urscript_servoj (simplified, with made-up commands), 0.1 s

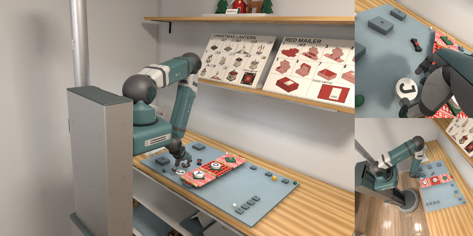R joints -12 72 131 -62 23, 407 103 920, 3 24 -97, 99 -10 0, 38, tips 16 11 114, 15 83 115, 6 44 74. Torso joints 905. Base. Camera -484 -718 1582, 68 66 -30, 71 -70 5
servoj([-0.2132, 1.2490, 2.2864, -1.0810, 0.3992])
rq_move(155)
set_thumb([0.016, 0.011, 0.114])
set_index([0.015, 0.083, 0.115])
set_middle([0.006, 0.044, 0.074])
set_torso([0.905])
set_base([0.000, 0.000, 0.0000])

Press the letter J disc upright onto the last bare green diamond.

servoj([-0.2199, 1.2954, 2.2480, -1.0895, 0.4042])
rq_move(154)
set_thumb([0.016, 0.010, 0.114])
set_base([0.000, 0.000, -0.0001])
